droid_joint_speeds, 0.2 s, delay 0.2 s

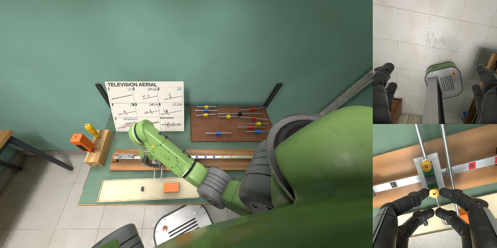R joints -31 -24 69 63 129 140 -75, 393 6 80, -5 4 -100, -60 -80 0, 15, tips 18 -16 146, 18 15 146, -18 8 144, -18 -9 144. L joints 100 -29 73 74 72 -161 135, 19 541 134, 0 0 -100, 96 -28 0, 126, tips 18 74 147, 18 -74 147, -18 -74 147, -18 74 147. Torso joints 794. Base. Head -25 55. Camera 97 -29 770, 52 -24 -82, -42 -91 0

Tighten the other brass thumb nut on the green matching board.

[0.00, -0.15, 0.30, -0.28, 0.00, -0.14, -1.51, 0.86, 0.000, 0.000, 0.000, 0.000, 0.005, 0.000, 0.000, 0.030, 0.008, 0.000, -0.024, 0.008, 0.00, 0.00, 0.00, 0.00, 0.00, 0.00, 0.00, 0.00, 0.000, 0.000, 0.000, 0.000, 0.000, 0.000, 0.000, 0.000, 0.000, 0.000, 0.000, 0.000, 0.000, 0.000, 0.000, 0.00, 0.00, 0.00]
